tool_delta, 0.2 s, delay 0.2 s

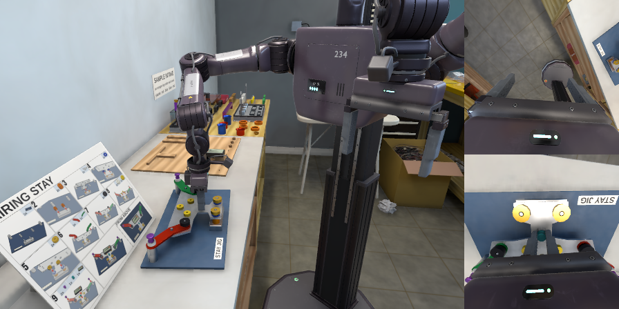R -104 509 816, 0 100 0, 4 0 -100, 16. L 238 192 443, 0 100 0, -67 0 74, 110. Base. Camera 1441, -1 39 92, 100 2 0

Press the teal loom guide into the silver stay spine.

R500501499500500500513 L500500500500500500500 B500500500
